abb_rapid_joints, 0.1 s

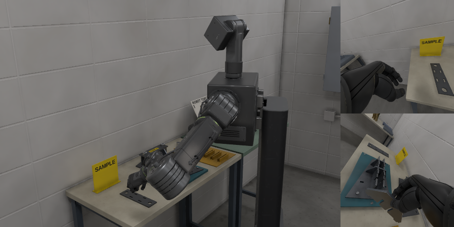R joints -41 49 35 98 93 -58 -63, 316 -489 159, 5 2 -100, 83 56 5, 1, tips 12 30 104, 20 45 105, 5 44 106, -9 36 47, -18 35 43. L joints 39 65 -81 132 8 -53 108, 401 152 190, 7 -44 -89, -98 -19 1, 14, tips 13 -26 104, 20 -52 105, 5 -52 105, -9 -33 56, -18 -33 50. Torso joints 936. Base. Camera -82 1283 870, 28 -92 -29, -96 -28 -3
T_ROB_R: MoveAbsJ [-41.0,48.9,35.1,97.7,93.0,-58.2,-62.8], vmax, fine, tool0;
T_ROB_R: g_MoveTo 1.3;
T_ROB_R: Set_thumb [12.5,30.3,104.2];
T_ROB_R: Set_index [19.6,44.8,105.1];
T_ROB_R: Set_middle [5.1,43.6,106.1];
T_ROB_R: Set_ring [-8.6,36.3,47.1];
T_ROB_R: Set_little [-18.1,35.1,42.6];
T_ROB_L: MoveAbsJ [39.2,65.4,-80.8,131.6,7.8,-52.7,108.2], vmax, fine, tool0;
T_ROB_L: g_MoveTo 13.7;
T_ROB_L: Set_thumb [12.8,-26.0,104.1];
T_ROB_L: Set_index [20.1,-52.4,105.3];
T_ROB_L: Set_middle [5.4,-52.1,105.2];
T_ROB_L: Set_ring [-8.6,-33.5,55.7];
T_ROB_L: Set_little [-17.6,-33.0,49.8];
Set_torso [936.1];
Set_base [0.0,0.0,0.0];

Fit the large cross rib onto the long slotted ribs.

T_ROB_R: MoveAbsJ [-38.2,52.9,30.7,98.6,96.5,-62.3,-68.9], vmax, fine, tool0;
T_ROB_R: g_MoveTo 0.0;
T_ROB_R: Set_thumb [12.1,44.3,99.3];
T_ROB_R: Set_index [18.7,38.9,103.0];
T_ROB_R: Set_middle [4.6,35.4,101.8];
T_ROB_R: Set_ring [-8.8,35.8,46.7];
T_ROB_R: Set_little [-17.8,35.1,42.5];
T_ROB_L: MoveAbsJ [39.0,65.3,-80.9,131.5,7.6,-52.5,108.3], vmax, fine, tool0;
T_ROB_L: g_MoveTo 14.2;
T_ROB_L: Set_thumb [13.2,-25.8,104.5];
T_ROB_L: Set_index [20.0,-52.9,105.1];
T_ROB_L: Set_middle [5.5,-52.2,105.1];
T_ROB_L: Set_ring [-8.7,-33.3,55.7];
T_ROB_L: Set_little [-17.3,-33.1,49.8];
Set_torso [937.1];
Set_base [0.0,-0.2,0.0];
